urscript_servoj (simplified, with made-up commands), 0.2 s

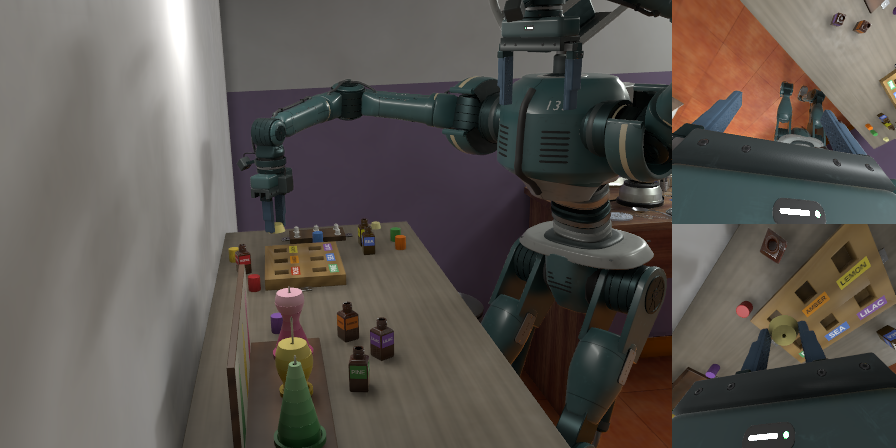R joints 104 58 -111 81 99 -83 -98, 510 -394 131, -1 0 -100, -88 -48 1, 39. L joints 144 42 -108 90 -50 109 -131, 394 222 435, 0 0 -100, 0 -100 0, 110. Torso joints 365. Base. Camera 1283 916 554, -56 -78 -27, -80 59 -4
right: servoj([1.8120, 1.0127, -1.9358, 1.4102, 1.7301, -1.4422, -1.7099])
right: rq_move(164)
left: servoj([2.5104, 0.7329, -1.8872, 1.5773, -0.8811, 1.9028, -2.2910])
left: rq_move(0)
set_torso([0.365])
set_base([0.000, 0.000, 0.0000])

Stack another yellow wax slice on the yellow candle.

right: servoj([1.8359, 0.8887, -1.9437, 1.3839, 1.7770, -1.4461, -1.6235])
right: rq_move(166)
left: servoj([2.5100, 0.7336, -1.8873, 1.5783, -0.8810, 1.9019, -2.2907])
